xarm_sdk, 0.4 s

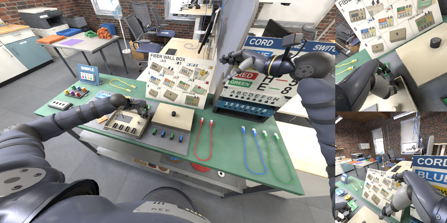R 586 -114 333, 12 75 -65, 95 11 30, 96, tips 15 -12 123, 21 106 124, 4 106 125, -13 107 122, -28 104 102. L 527 245 28, -2 -20 -98, -100 7 0, 19, tips 15 -24 124, 15 -71 125, 6 -45 62, -10 -42 56, -22 -42 51. Base. Camera 126 16 562, 64 14 -76, 21 -98 0
right.set_servo_cartesian([586.2, -114.3, 333.1, 155.7, -44.1, 114.1])
right.set_gripper_position(850)
right.move_thumb(14.9, -12.0, 123.1)
right.move_index(21.1, 105.6, 124.2)
right.move_middle(3.9, 106.3, 125.3)
right.move_ring(-12.5, 106.7, 121.6)
right.move_little(-28.1, 104.4, 102.2)
left.set_servo_cartesian([526.9, 244.6, 27.8, 179.9, -11.8, -94.0])
left.set_gripper_position(169)
left.move_thumb(14.9, -23.6, 124.2)
left.move_index(15.1, -70.7, 125.1)
left.move_middle(6.5, -44.8, 62.4)
left.move_ring(-10.4, -42.1, 56.1)
left.move_little(-22.1, -41.9, 50.7)
base.move(0.0, 0.0, 0.0)

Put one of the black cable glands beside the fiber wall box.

right.set_servo_cartesian([586.4, -114.3, 332.9, 155.7, -44.1, 114.1])
left.set_servo_cartesian([526.9, 244.8, 26.8, 179.9, -11.8, -94.0])
left.set_gripper_position(223)
left.move_thumb(14.9, -19.0, 124.3)
left.move_index(15.1, -75.2, 125.2)
left.move_middle(6.5, -44.8, 62.3)
left.move_ring(-10.6, -42.3, 56.0)
left.move_little(-21.7, -41.9, 50.5)
